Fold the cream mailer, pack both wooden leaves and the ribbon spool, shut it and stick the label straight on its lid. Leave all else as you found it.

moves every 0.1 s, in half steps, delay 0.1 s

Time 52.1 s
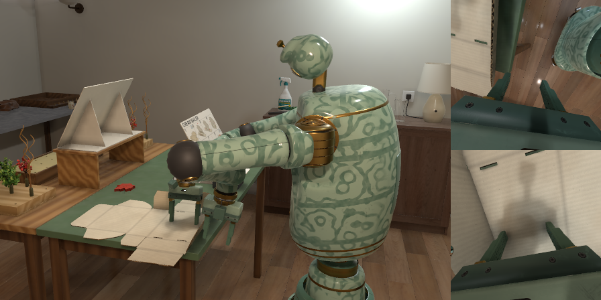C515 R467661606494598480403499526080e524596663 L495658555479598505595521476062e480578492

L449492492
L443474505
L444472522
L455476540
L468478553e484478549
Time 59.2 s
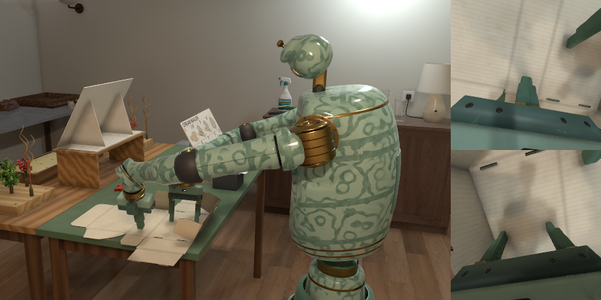C515 R467661606494598480403499526080e524596663 L434661591507595530597500476000e480588527

L496476491
L494456480
L491454464
L489462453
L487476445
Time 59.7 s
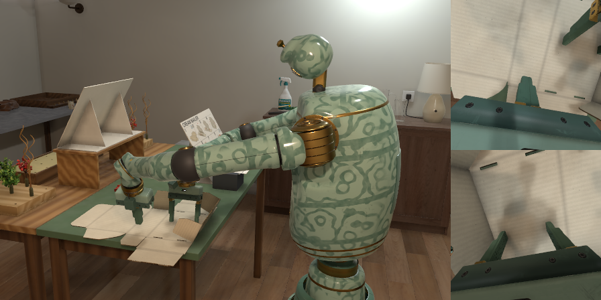C515 R467661606494598480403499526080e524596663 L433653586507595530597501476000e477582517

L485482444496500500540e496480460
L491452462481500500540e494454491
L504420481467502501540e492432521
L537426501460502501540
L562450510461500502540
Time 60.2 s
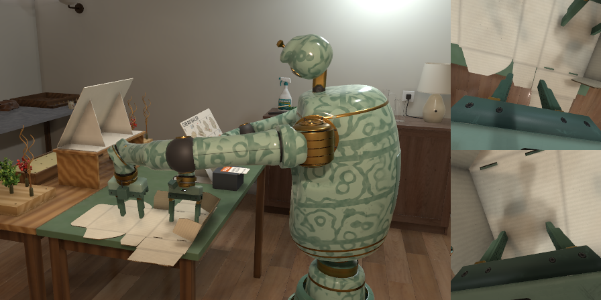C515 R467661606494598480403499526080e524596663 L431641575506598518597498476052e476573514

L545476506476500502528
L515494502
hold
L499502502498500499500
hold
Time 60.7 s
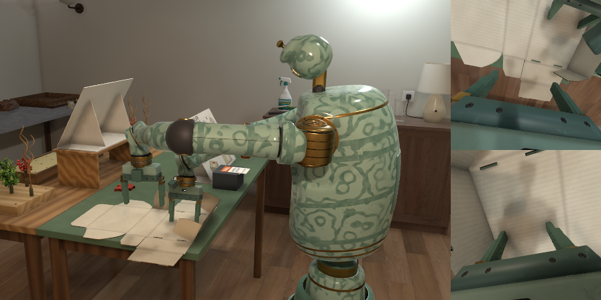C515 R467661606494598480403499526080e524596664 L440634576505600499597495476108e476565518

hold
L500500500
hold
L496502495503500499460
L478516470514500499460
L460534443527500498460
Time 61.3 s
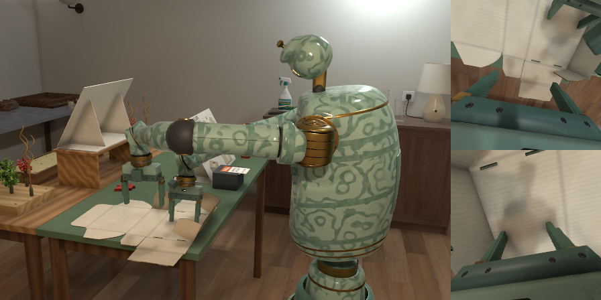C515 R467661606494598480403499526080e524596663 L440635576505600499597495476093e476565517

L453550434534498495460
L456560441534498495460
L465570450533498496472
L471578459534498497500
L485582479536500494500
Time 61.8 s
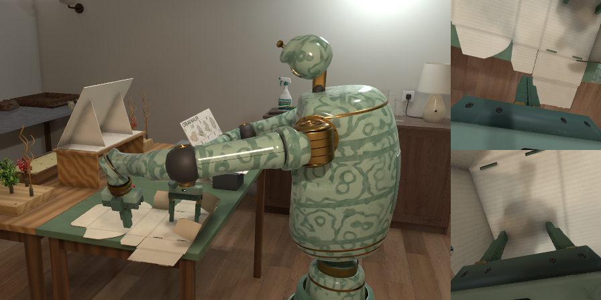C515 R467661606494598480403499526080e524596664 L429648561509596528597498477000e478580500

L497578501537500492500
L504570516531498495500
L505556522521500496500
L506534525511500497500
L505514526e500502519
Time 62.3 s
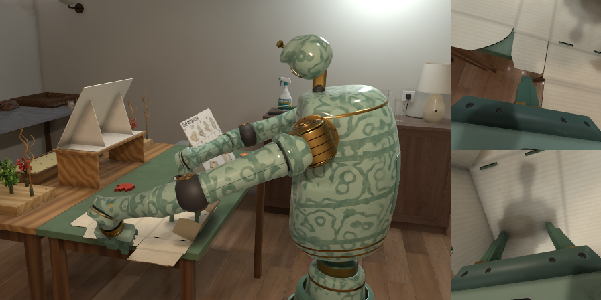C515 R467661606494598480403499526080e524596664 L428669561514582555597499477000e483598505

L501496517
L500482507
L501472503
L499466502
L500466504
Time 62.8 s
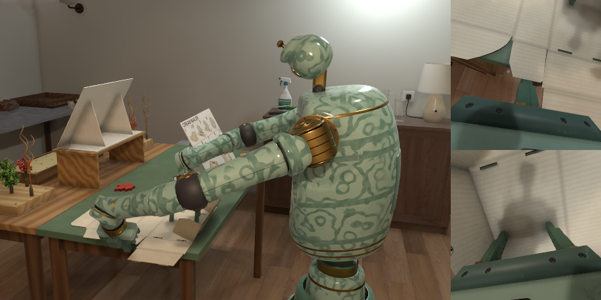C515 R467661606494598480403499526080e524596663 L428665564513582556597500477000e482595503

L500466507500500500500
L503468511497500501500
L502468515492500502500
L505470519486500503500
L504470524481500505500
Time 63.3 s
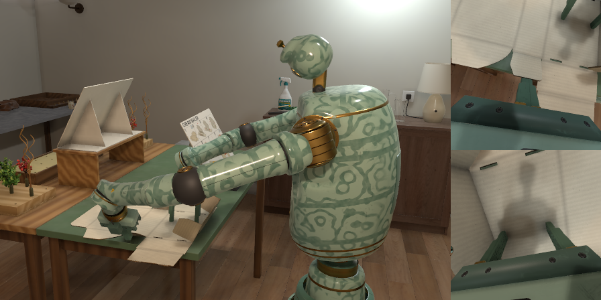C515 R467661606494598480403499526080e524596663 L429657567512584553597500477000e480590500

L505476526476500504500
L506480529474500505500
L506484532475500506500
L507490535478500505500
L508498537484500504500e495480551
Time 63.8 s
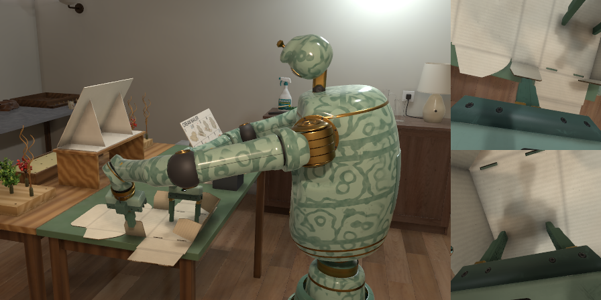C515 R467661606494598480403499526080e524596663 L431650575507594532597500477000e477581510

L508506540489500503500e499490548
L508510540e500502542
L508518540
L508524540505500499500
L509530536511500497500
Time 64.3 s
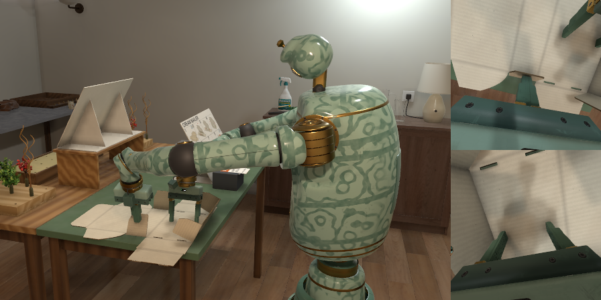C515 R467661606494598480403499526080e524596663 L433653586506596526597500477000e478582521

L505534526
L502534520
L503530514
L502522508
L501512503
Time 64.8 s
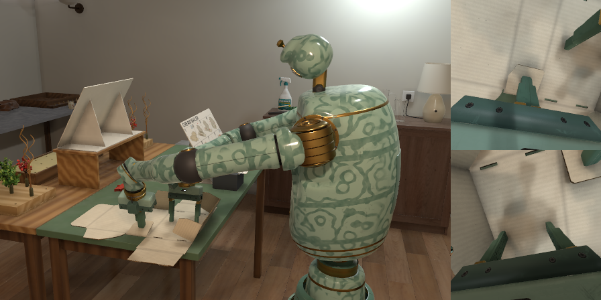C515 R467661606494598480403499526080e524596663 L435661592507595530597500477000e480588527

L498500499
L496480491
L494458480
L491454464
L489462453
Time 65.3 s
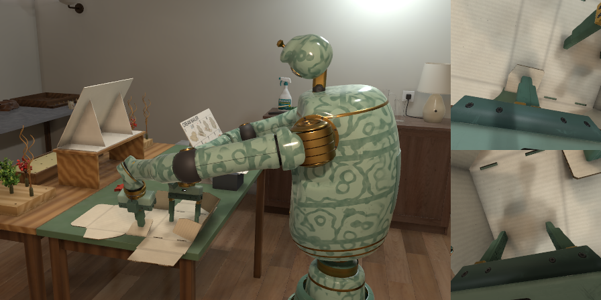C515 R467661606494598480403499526080e524596663 L434657590507595530597500477000e479585523

L487476445e492478451
L485480444498502499540
L492450460484502500540
L504420481467500501540
L537426501458500503540
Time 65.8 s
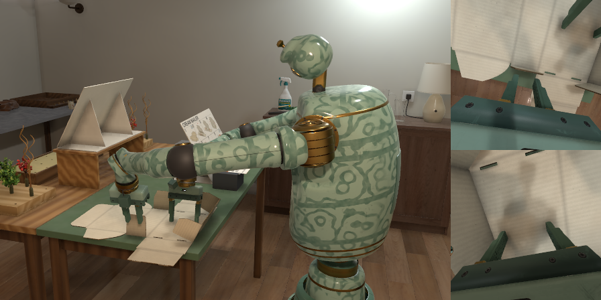C515 R467661606494598480403499526080e524596663 L432644576506597522597499477054e476573514

L564452511460502501540
L545476506474500501528
hold
hold
hold
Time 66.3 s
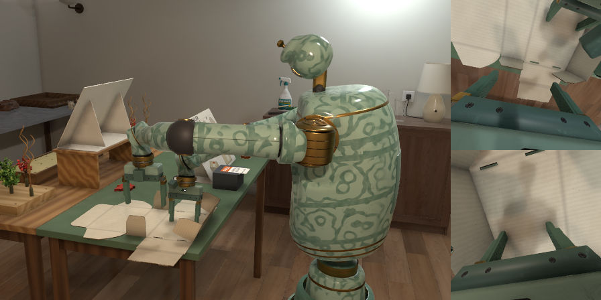C515 R467661606494598480403499526080e524596663 L441635577505600499597495477108e476565518

hold
hold
hold
L472538511
L451576519
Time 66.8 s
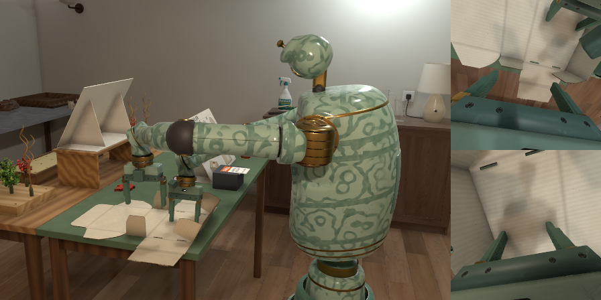C515 R467661606494598480403499526080e524596663 L440636578505600499597495477108e476566518

L467598515e512562557
L493598503e512552531
L512562496e504528498
L522520495
L519490495500500500500
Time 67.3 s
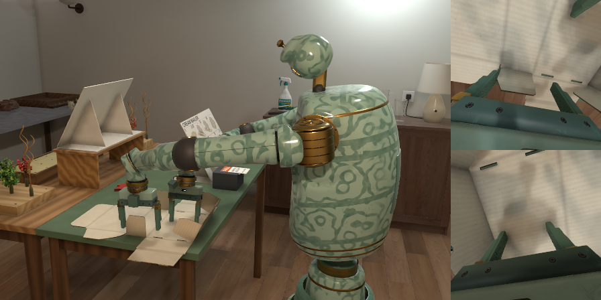C515 R467661606494598480403499526080e524596663 L437656579505600499597495478110e478579527

L521480496499500495500
L521474496498500492500
L524474496496502491500
L527474493497502489500
L530476493498500487500
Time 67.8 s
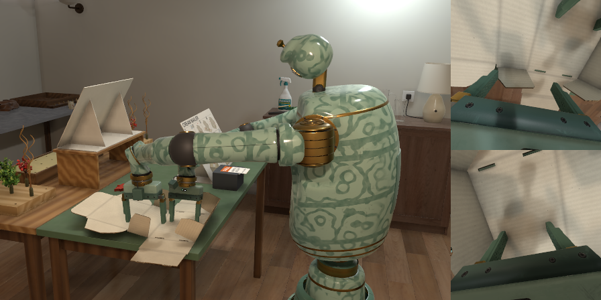C515 R467661606494598480403499525080e524596663 L441650578508600498597492477110e477575524

L536476491498500487500
L543478491497500489500
L548484490
L549492488
L552502487
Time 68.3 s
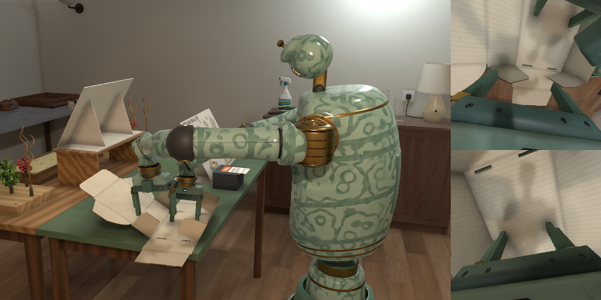C515 R467661606494598480403499525080e524596663 L450642576512599497597487478109e476569517

L554510488
L550518486
L542524488e500502488
L531528491499500495500
L520528494499500497500
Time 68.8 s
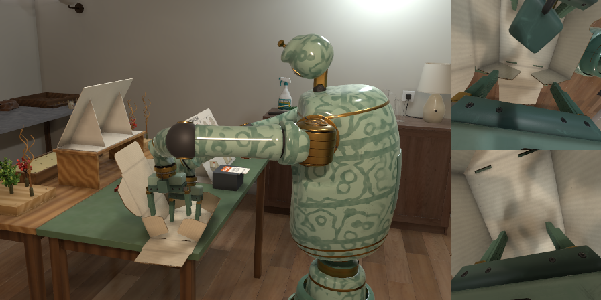C515 R467661606494598480403499525080e524596663 L463642573510599498597490478108e476565509

L508526495
L497524498498500492489
L491524499498500492500
L491524499497500493486
L491526499498500496500
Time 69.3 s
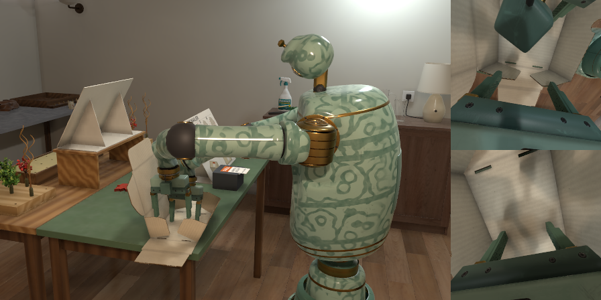C515 R467661606494598480403499525080e524596663 L462643574508600498597492478084e476566508

L488524500501502498490
L488528500502502501500
L489526498500500504490
L491530499500500507500
L490526501504500509491
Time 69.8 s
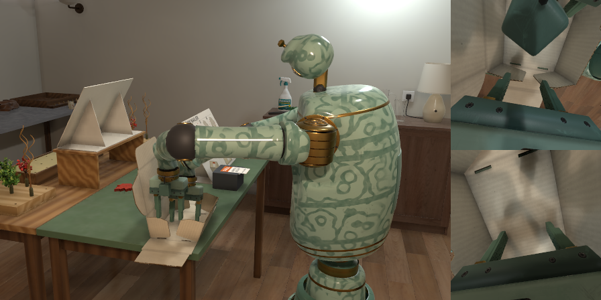C515 R467661606494598480403499525080e524596663 L460644574501600499597499477061e476566508

L493526500502500504500
hold
L497522498
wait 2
L500516496495500478500
L506510494491500462500
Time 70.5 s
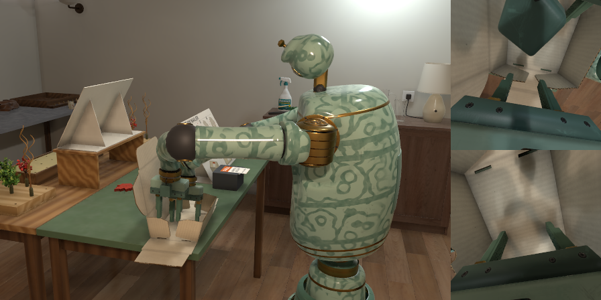C515 R467661606494598480403499525080e524596663 L459645574498600500597502477052e476567508

L508506495493500458500
L508504495493500461500
L508502498496500472500
L511504497499498486511
L514504497
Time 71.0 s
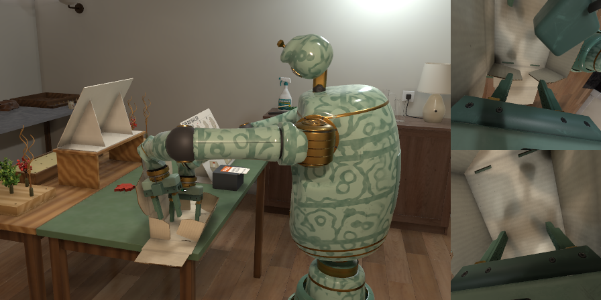C515 R467661606494598480403499525080e524596663 L461643574527596495594473478053e476569513

L515504495498500496520
L512506496498500499500
L511508497500500500511
L512506496500500500500
L512508496500500500511
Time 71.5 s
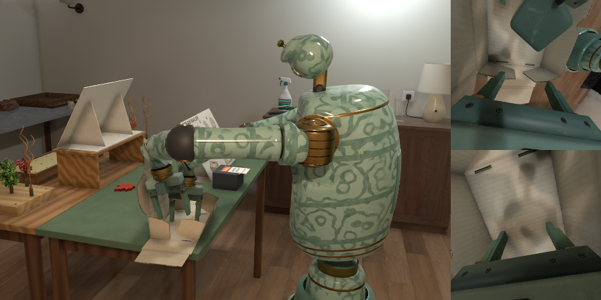C515 R467661606494598480403499525080e524596663 L465642573526597496594474479084e476568511

L512506496501502503500
L514510497501502505512
hold
hold
hold
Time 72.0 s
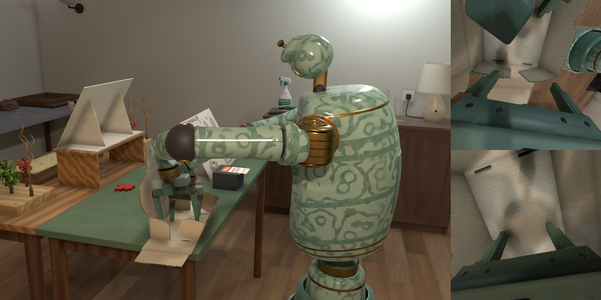C515 R467661606494598480403499525080e524596663 L467643572521598497595479478107e476567508

hold
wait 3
L500514500500500507500
L501520498503500518500
L501520498503500518500
L500518500503500514500e500498496
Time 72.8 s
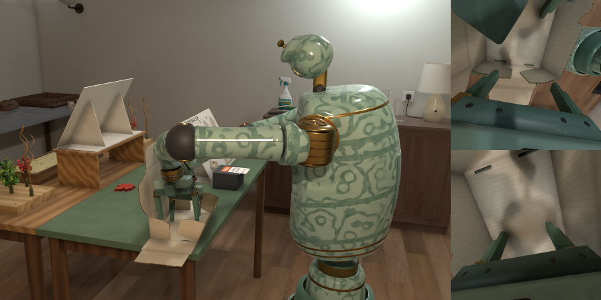C515 R467661606494598480403499525080e524596663 L468644572513599498597487478107e476566506

L497516501501500505500
L493514503500500500491
L491514504
L489516503498500499482
L489518503500500500500
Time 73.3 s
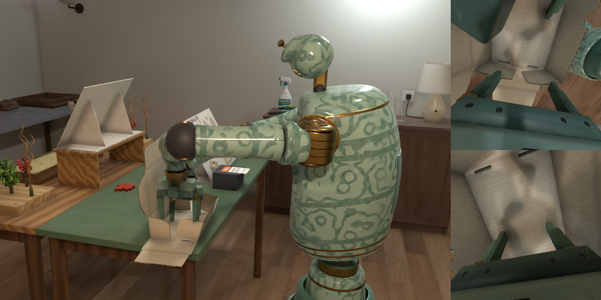C515 R467661606494598480403499525080e524596663 L467645573504600499598496478088e476565506

L492518502502502501492
L489520503501502503500
L491520504500500504491
hold
hold
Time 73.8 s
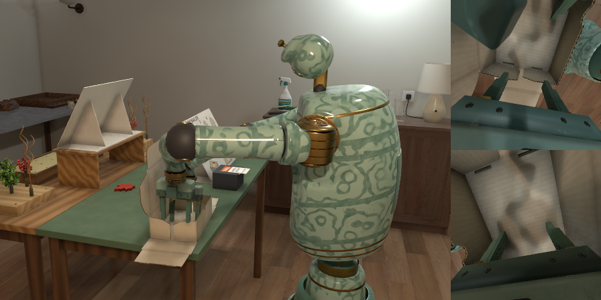C515 R467661606494598480403499525080e524596663 L465646573500600500598500478070e476566507

hold
hold
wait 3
R505460499498502499460
R512404500498506499460
R513378513498528496460
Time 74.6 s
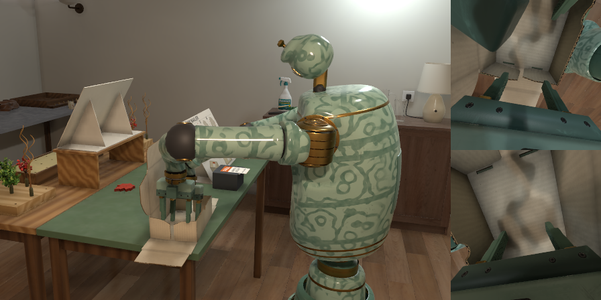C515 R468658606495598480403500526063e524595665 L465646573500600499598500478070e476566507

R521386531495552490460
R527422570492568486500
R532462609492576483500
R534484626492580483500
R532492629492580483500
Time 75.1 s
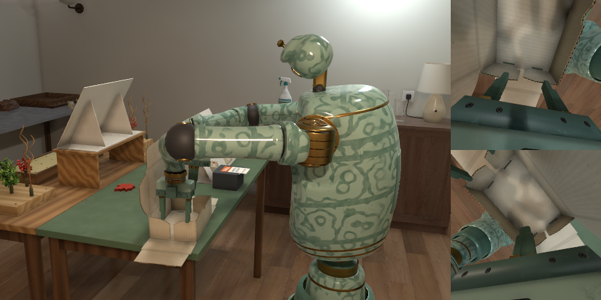C515 R474633620492597478427510568000e531579682 L464646573500600500598500478069e476566507

R526502630492580483500
R518510632492580483500
R509518632492580483500
R502520620492574486500
R499514574496544491500
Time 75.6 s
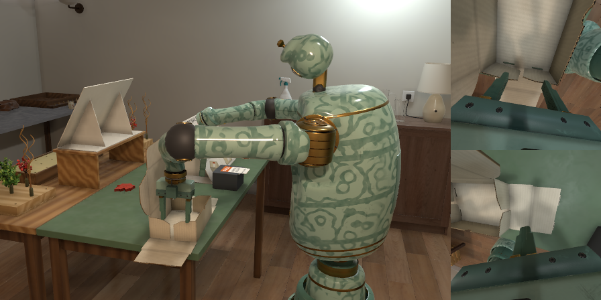C515 R480635659488596476504525597000e554576699 L464646573500600500598500478069e476566507

R499506525
R499502502501502498500
hold
hold
hold
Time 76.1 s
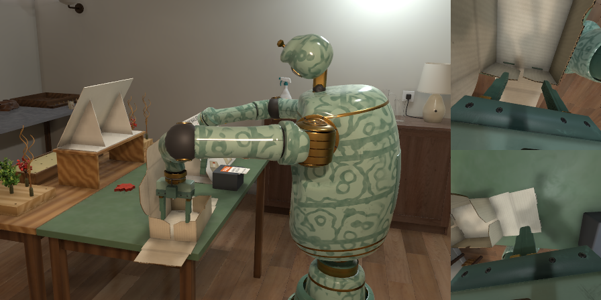C515 R480636666488596476518526595000e555576700 L464646573500600500598500478069e476566507

hold
hold
R496502500
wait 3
R483554536512500491500
R468604567524498484500
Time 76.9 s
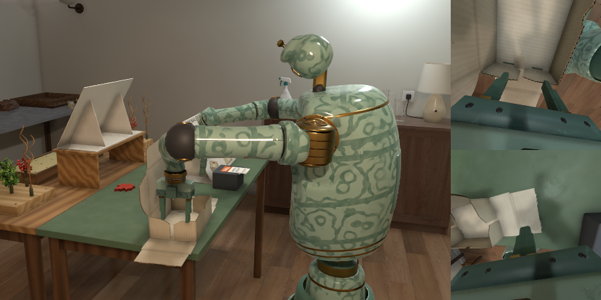C515 R479637667489597477518524595000e552577698 L464646573500600500598500478069e476566507

R477610549525498485500e446534462
R494590517527500491500
R501560503522500495500
R499534497513500498500
R496518495
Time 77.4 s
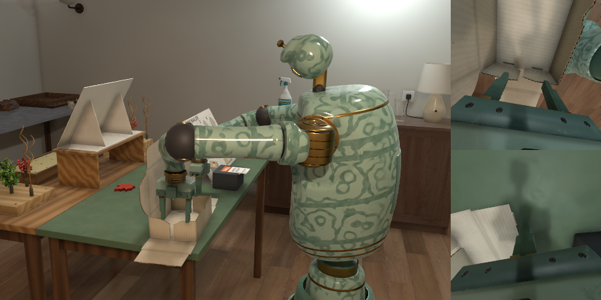C515 R476660675500600497519503598000e543584691 L464646573500600500598500478069e476566507

R497514493503500499500
R497508489
R497504482500500500500
R496500484489500503500
R496494491481500505500
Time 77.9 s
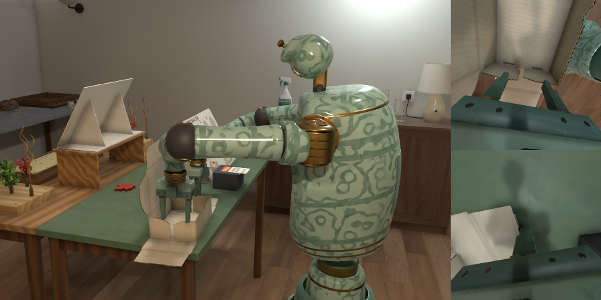C515 R475662672499600500519500598000e542585690 L464646573500600500598500478069e476566507

R497486493475500506500
R496482491471500508500
R495480490466500510500
R494480487460498511500
R494478482459498513500
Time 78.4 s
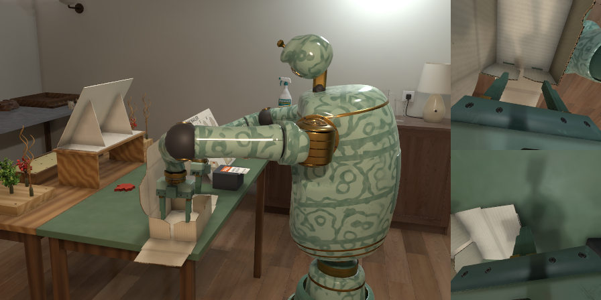C515 R475659672493597477518524595000e547586693 L465646574500600500598500478069e476566507

R494476480459500513500
R493478477462498509500
R491484473467498508500
R491506469477498507500
R493528470485500505500
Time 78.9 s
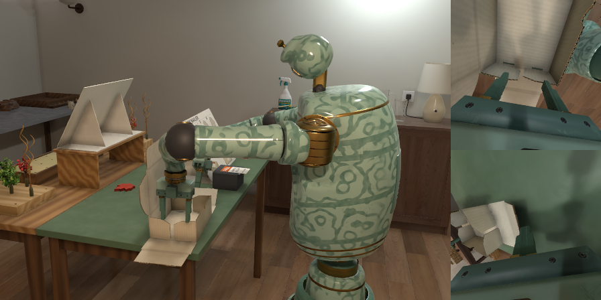C515 R473653667485582444513558581000e552592694 L465646574500600500598500478070e476566507

R491536469493500503500
R492536467498500503500
R493516458496498502500
R491494450493498503500
R490476452e496490502
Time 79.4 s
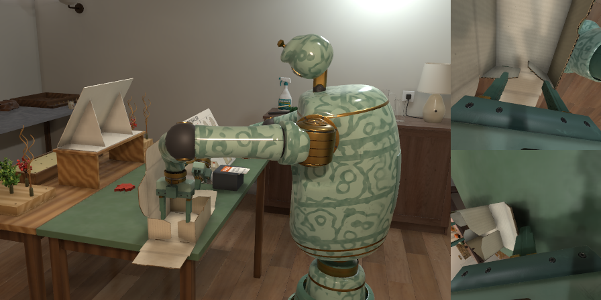C515 R472659662482578440511562577000e551595692 L465646573500600499597499477071e476566507

R492470460498498503516e499484506
R489466468502498508500
R487456467501498514522
R486454473504500516500
R484454469506500518516
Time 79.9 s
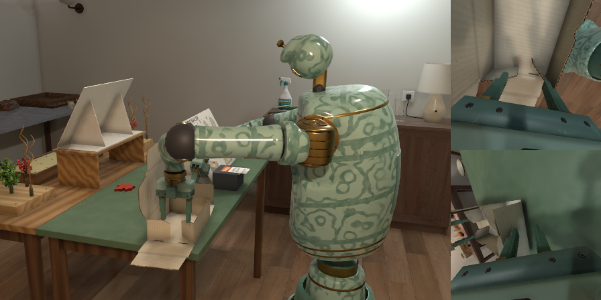C515 R470649653478576439506563577036e552592694 L465646573502600499597498477071e476566507

R478454459504500516500
R476458448504500516508
R476470436505500519500
R477482430508502521500
R480502432516504519500
